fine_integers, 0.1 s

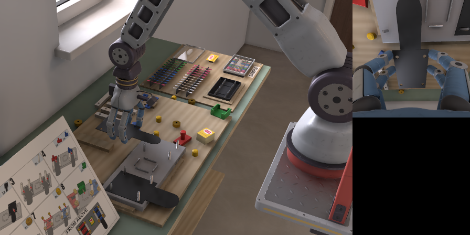R 787 11 89, 1 0 -100, 0 100 0, 69, tips 18 -43 147, 18 42 147, -18 42 147, -18 -42 146. Camera 245 1003 899, 30 -77 -56, -91 -40 6
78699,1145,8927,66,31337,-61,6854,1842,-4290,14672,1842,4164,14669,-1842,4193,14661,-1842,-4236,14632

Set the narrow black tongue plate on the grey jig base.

74235,255,9327,51,31387,-73,5353,1842,-4004,14578,1842,3584,14670,-1842,3498,14576,-1842,-3547,14576
